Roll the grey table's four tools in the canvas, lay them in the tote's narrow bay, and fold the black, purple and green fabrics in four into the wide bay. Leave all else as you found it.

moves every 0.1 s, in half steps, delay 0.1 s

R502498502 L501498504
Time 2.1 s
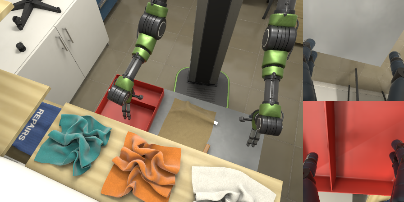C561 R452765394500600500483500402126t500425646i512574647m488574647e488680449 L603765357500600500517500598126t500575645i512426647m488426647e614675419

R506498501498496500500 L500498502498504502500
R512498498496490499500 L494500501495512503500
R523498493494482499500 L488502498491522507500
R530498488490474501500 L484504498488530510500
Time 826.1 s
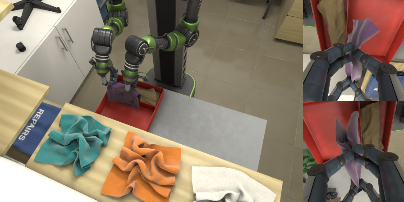C561 R435729408511599496539500592000t500492643i512507645m488508645e437713504 L460729400487599505465500406000t500507645i512493646m488493646e528713467

R509534505 L508534503
R507532507498500500500 L509534507
R506532511 L509532509
R508532515 L508532513
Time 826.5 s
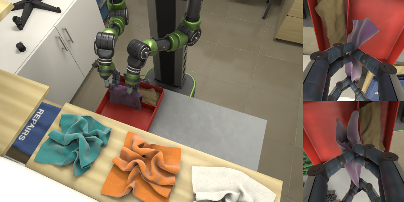C561 R436735409511599495540500592000t500492643i512507645m488508645e438714507 L461735400487599505465500406000t500507645i512493646m488493646e531713469

R508530517 L508532517
R508530517 L508530517
R506532515 L506532517
R504532513 L504532513
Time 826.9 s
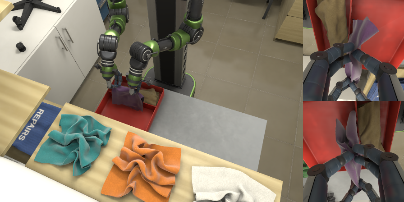C561 R438741411511599495539500592000t500492643i512507645m488508645e438714512 L462741402487599505465500406000t500507645i512493646m488493646e534714473

R503534508 L503532507
R500532500 L502532500
R497530492 L497532492498498502500
R494528485498500500500 L494528485
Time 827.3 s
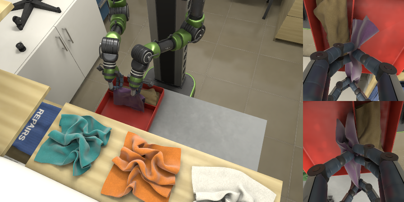C561 R438747413511599495539500592000t500492643i512507645m488508645e438714515 L463747403487599505465500406000t500507645i512493646m488493646e536714475

R493524479 L493524479
R491522476496500501500 L491520476496500501500
R492518475 L491520476
R491518476496500501500 L491518476496500501500
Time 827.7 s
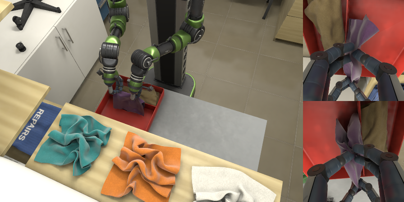C561 R437752409511599494539501592000t500492643i512507645m488508645e438714513 L461752400487599504466499406000t500507645i512493646m488493646e535714474

R493514481 L493514481
R494512485 L494512485498500502500
R497506493498502502500
L500502498
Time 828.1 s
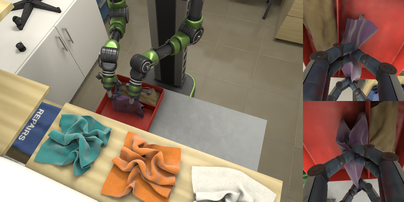C561 R435755405510599493539503592000t500492643i512507645m488508645e438714511 L460755396486599502466497406000t500507645i512493646m488493646e534714472

hold
hold
hold
hold
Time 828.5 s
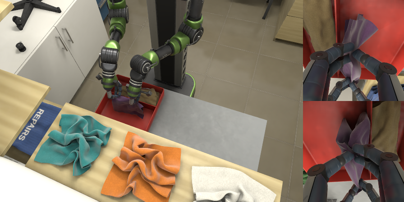C561 R435755405510599492540504592000t500492643i512507645m488508645e438714511 L459755395486599502466497406000t500507645i512493646m488493646e533714472

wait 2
R501492504 L501492504
R503486508502498498500 L503486508
R506476513 L504476513502500498500
R506470515504500499500 L506472517504500499500
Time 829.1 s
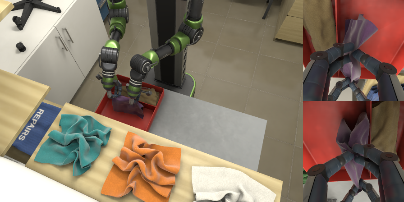C561 R435754405510599492540503592000t500492643i512507645m488508645e438714511 L460754396486599502466497406000t500507645i512493646m488493646e534714472

R507468519504500499500 L507468519504500499500
R509470522504500499500 L509472524504500499500
R512478528507498497500 L510478528507502497500
R513486532507498497500 L513484532507502497500
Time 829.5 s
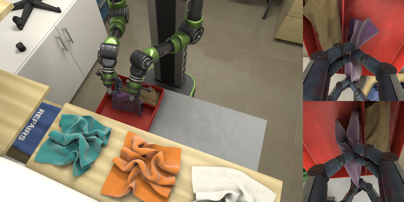C561 R436749408511599494540501592000t500492643i512507645m488508645e438714511 L461749399487599504466499406000t500507645i512493646m488493646e534714473

R513492536507498497500 L513490534507502497500
R513496536507500497500 L513496536506500499500
R513498536507500497500 L513500536507500497500
R513502534507500497500 L513502536507500497500
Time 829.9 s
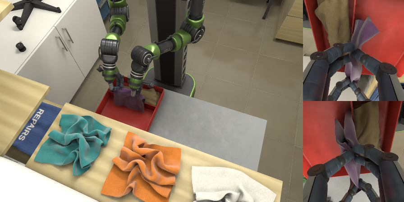C561 R439748414513599498539496592000t500492643i512507645m488508645e438714514 L463747404488599508465503406000t500507645i512493646m488493646e536714474

R513508534507498497500 L513506534508502497500
R511514532507498497500 L513512532
R510520528506498499500 L512520528506502499500
R509524524506500499500 L509524522504500499500
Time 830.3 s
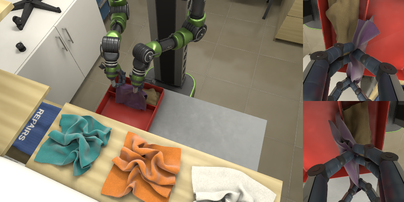C561 R441749420515599502538492592000t500492643i512507645m488508645e438714518 L465749411490599512464508407000t500507645i512493646m488493646e538714477

R506524515 L504524513504500499500
R503520507 L501520506
R500510500 L500512502
R500504500
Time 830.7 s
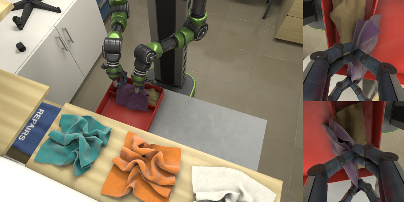C561 R442753422515599505538489592000t500492643i512507645m488508645e438714520 L466753413491598515464511407000t500507645i512493646m488493646e540714478

hold
hold
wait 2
R499498496498500500500 L499498494498500500500
R496500487 L496500487
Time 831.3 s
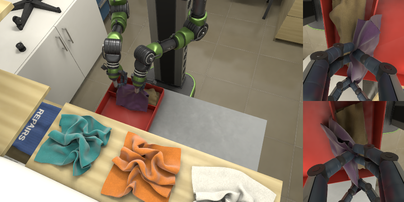C561 R442754422515599505538489592000t500492643i512507645m488508645e438714520 L466754413491598515464511407000t500507645i512493646m488493646e540714478

R491500476498500502500 L493500477496500501500
R488500470496500501500 L490500472
R487500468 L489500468496500501500
R487500468496500501500 L487500466496498501500
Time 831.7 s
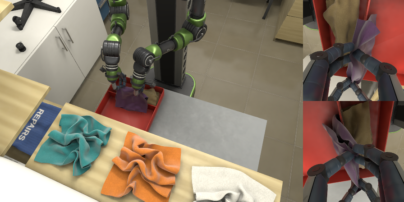C561 R440754418515599503538491592000t500492643i512507645m488508645e438714517 L465754409490599513464509407000t500507645i512493646m488493646e538714477

R489500468495502503500 L489502468496498501500
R489502468495502503500 L487500468495498503500
R489502468493500503500 L489502468493500503500
R489504468 L489504468
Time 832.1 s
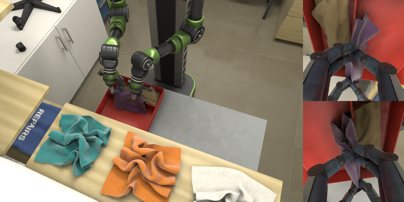C561 R438754412514599501539494592000t500492643i512507645m488508645e438714513 L462754403489599511465506407000t500507645i512493646m488493646e535714473

R489508468494500501500 L489508468494500501500
R489508468494502501500 L489510468
R488512470493502503500 L488512470494498501500
R488512470 L488510470493498503500
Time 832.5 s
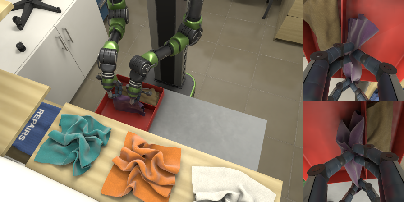C561 R435756406513599498539497592000t500492643i512507645m488508645e437714509 L460756396488599508465503406000t500507645i512493646m488493646e532714471

R488514470495500503500 L490514470493498503500
R490514472494500501500 L490514470493500503500
R490516472493500503500 L490516470494500501500
R490516472493502503500 L490518472494500501500
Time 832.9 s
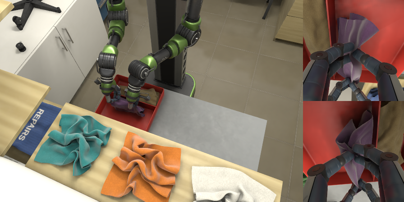C561 R433759400511599495539500592000t500492643i512507645m488508645e437713505 L458759391487599504466499406000t500507645i512493646m488493646e530713468

R490520472493502503500 L490518474493500503500
R490520474 L490520474
R490520474494500501500 L490520474493498503500
R492518475493500503500 L490520474
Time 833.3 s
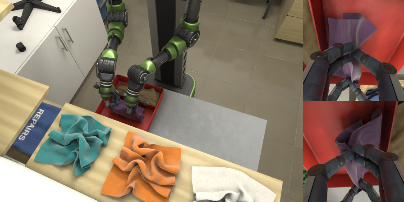C561 R431762395510599492540504592000t500492643i512507645m488508645e437713502 L456762386486599501466496406000t500507645i512493646m488493646e528713466

R493516479 L493516479494498501500
R494512485496500501500 L496510485
L497504492
R498502498 L498502498
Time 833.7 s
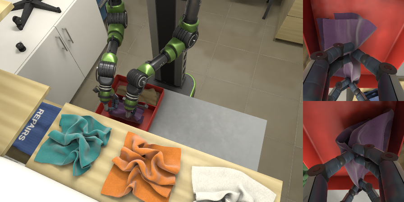C561 R430765391509599489540507591000t500492643i512507645m488508645e437712500 L454765382485599498467493406000t500507645i512493646m488493646e527712464

hold
hold
hold
L502498502
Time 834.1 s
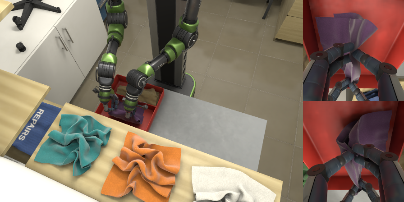C561 R429765391509599489540507591000t500492643i512507645m488508645e437712500 L454765381485599498467493406000t500507645i512493646m488493646e526712463

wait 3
R499502496 L499502496
R496506489 L496506489
R493512481498502502500 L493512481498500502500
R490514474 L492516475
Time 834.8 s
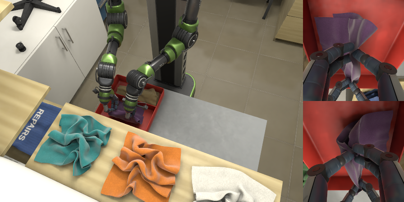C561 R429766390509599489540507591000t500492643i512507645m488508645e436712499 L454766381485599498467493406000t500507645i512493646m488493646e526712463

R490518472 L490516470498500502500
R488516470498500502500 L488516470496500501500
R490518472496500501500 L488518472
R488518472 L488518472496500501500
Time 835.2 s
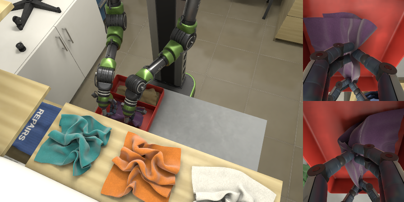C561 R427769385508599488540508591000t500492643i512507645m488508645e436711494 L452769375484599497467492406000t500507645i512493646m488493646e523711459

R490518472496500501500 L490518472
R490520472496500501500 L490520474496500501500
R490522474496500501500 L490522474496498501500
R489524476496500501500 L491524476496498501500
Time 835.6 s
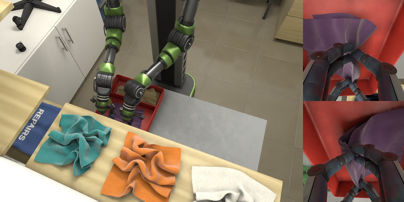C561 R425773379507599486540510591000t500492643i512507645m488508645e435709489 L449773370483598495467490406000t500507645i512493646m488493646e520709455

R491524476495502503500 L492524475496500501500
R491526478493502503500 L493526479496500501500
R493526479 L491526476493500503500
R491526478496500501500 L493528479
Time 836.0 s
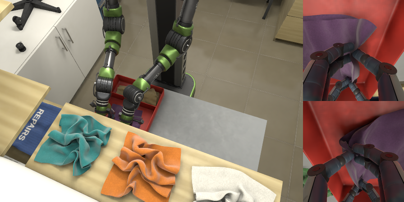C561 R423777375506598483541513590000t500492643i512507645m488508645e435708485 L447777365483598493467487406000t500507645i512493646m488493646e517707451

R493528479496500501500 L493528479494498501500
R493528481496500501500 L493526481496498501500
R494524485496500501500 L494522485496500501500
R496516489 L496516489
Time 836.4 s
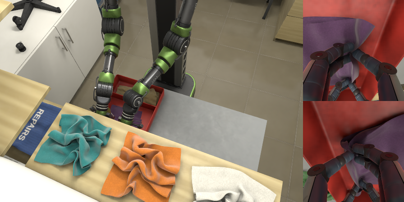C561 R422783371505598481541516590000t500492643i512507645m488508645e434706480 L446783361482598490468484407000t500507645i512493646m488493646e515705448

R499508496i500496499
hold
hold
L502500502
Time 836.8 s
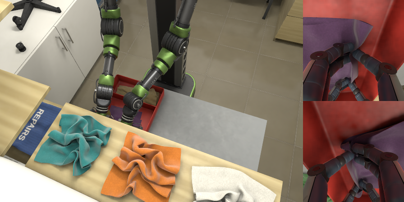C561 R421785369505598480541517590000t500492643i512507645m488508645e434705478 L445785360481598489468483407000t500507645i512493646m488493646e513704446

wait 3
R500498500
L502500500
hold
hold
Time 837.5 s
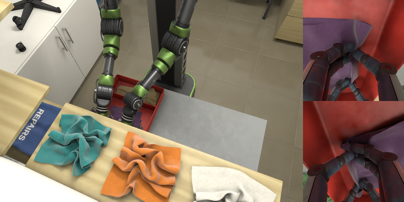C561 R421785369505598480541517590000t500492643i512507645m488508645e434705477 L445785360481598489468483407000t500507645i512493646m488493646e513704446

hold
R500500502498500502500 L500498502498498502500
R500498502496500501500t500502500i500499500m500498500 L502498502496498501500t500499499i500501499m500501499
R502498502493502503500t500495502i500506501m500505501 L501498504494500501500t500505500i500495500m500495500
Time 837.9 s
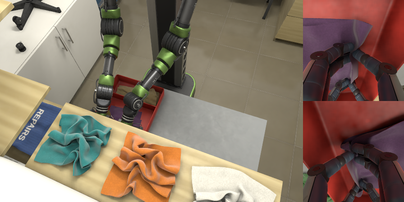C561 R421785369504598479541518590000t500492643i512507645m488508645e434705477 L445785359481597488468482407000t500507645i512493646m488493646e513704446

R501496504t500491503i500509502m500508502 L501496504494500501500t500506501
R503496505495500503500t500486502i500513501m500512501 Lt500513501i500489501m500489501
R501494504494500501500t500494502i500506501m500506501 L502492502495498503500t500506501i500495501m500495501
R501492504494500501500t500492500i500508500m500508500 L502492502493498503500t500509500i500491500m500491500
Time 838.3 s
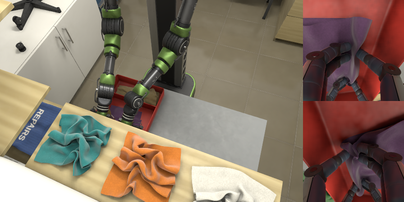C561 R421785369503597476541521589017t500482645i512516646m488516647e434705479 L445785360480597485469479407012t500515645i512486646m488486646e514705447

R501488504494502501500t500497500i500504500m500504500 L503488505t500503500i500496500m500496500
R501482504495502503500t500494500i500506500m500506500 L501482506494500501500t500506500i500494500m500494500
R501476506495500503500t500497500 L503476507496500501500m500496500
R503470508498500502500t500495500i500505500m500505500 L503470508t500507500i500493500m500493500
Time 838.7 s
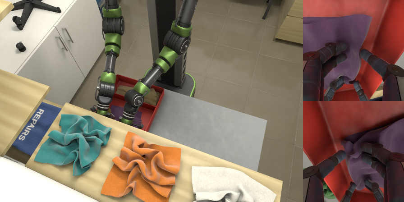C561 R421783369501596473541524588028t500477646i512522647m488522647e435707482 L446783360479596481470476408024t500521646i512480647m488480647e516706449

R504460513502500498500 L506460511502500500500
R503448519507500497500 L510446518507502497500
R504436527509498495500 L515436524511502496500
R505430535511498496500 L518430529511502496500
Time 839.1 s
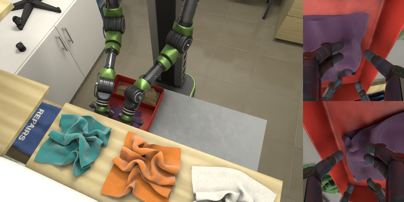C561 R421775371502597474541523588035t500473646i512526647m488526647e435708486 L447775362479596483469477408036t500527646i512474647m488475647e518708453

R506430541513498496500 L523430534511502496500
R507432546513498496500 L525434538513502496500
R507434548513498496500 L526434540513502496500
R507436548513498496500 L526436540513502496500
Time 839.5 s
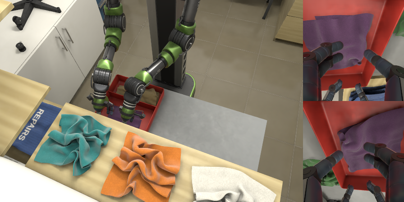C561 R423763379505598481541516590036t500473646i512526647m488526647e435710491 L451763368482598490468484407036t500527646i512474647m488474647e522710456

R507438546511498494500 L527438538513502496500
R506448539511498496500 L523448534511502496500
R506460529 L517460525508500497500
R504478517504500499500 L510478516
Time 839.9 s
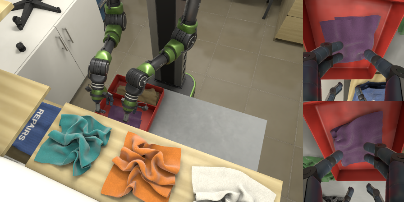C561 R424753386508599487540509591036t500473646i512526647m488526647e435711495 L455753374484599497466491406036t500527646i512474647m488474647e524711459

L505490507
hold
R500498502
hold
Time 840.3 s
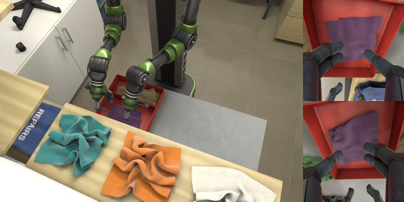C561 R424751388508599488540507591036t500473646i512526647m488526647e435711495 L456751375485599498467493406036t500527646i512474647m488474647e525711460

B500501500
B501509500
B502523500
B503538501
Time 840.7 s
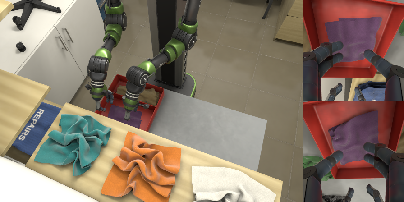C561 R425751387509599488540507591036t500473646i512526647m488526647e436711495 L457751375485599498467493406036t500527646i512474647m488474647e526711459

B503548501
B504552501
B504549501
B503540501
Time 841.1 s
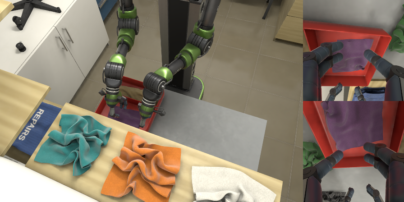C561 R446751377508599489540507591036t500473646i512526647m488526647e453711486 L478751365484599498467493406036t500527646i512474647m488474647e543711451

B501526501
B502511500
B507507500
B516514500
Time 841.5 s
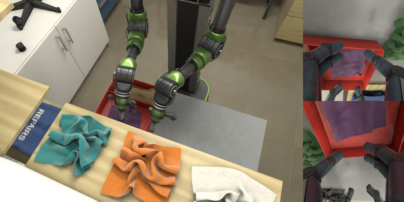C561 R454751373508599488540507591036t500473646i512526647m488526647e464711481 L487751361484599498467493406036t500527646i512474647m488474647e554711445

B522521500
B520520500
hold
hold
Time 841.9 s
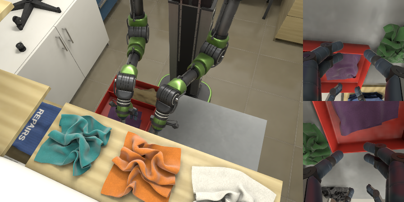C561 R458752361508599489540507591036t500473646i512526647m488526647e468711471 L490752349485599499467494406036t500527646i512474647m488474647e558711436

hold
hold
hold
hold
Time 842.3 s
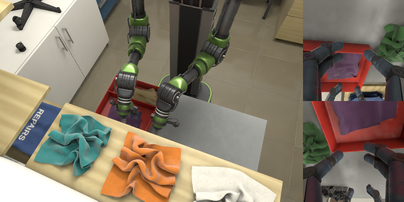C561 R457750365509599488540508591036t500473646i512526647m488526647e469712471 L490750353485599497467492406036t500527646i512474647m488474647e559711436

hold
hold
hold
R501496508500500500500
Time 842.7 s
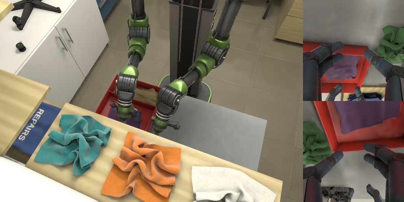C561 R458751362508599489540507591036t500473646i512526647m488526647e469711470 L491752350485599498467493406036t500527646i512474647m488474647e558711435

hold
hold
hold
L502498498
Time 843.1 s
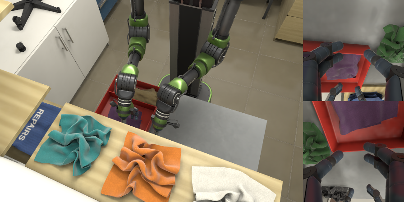C561 R458751363509599489540507591036t500473646i512526647m488526647e469711470 L490751351485599498467493406036t500527646i512474647m488474647e558711435

Re500506498 Le498506498
R501496504e501512496 Le498512498
Re499518496 Le497518495
Re499522494 Le495522493
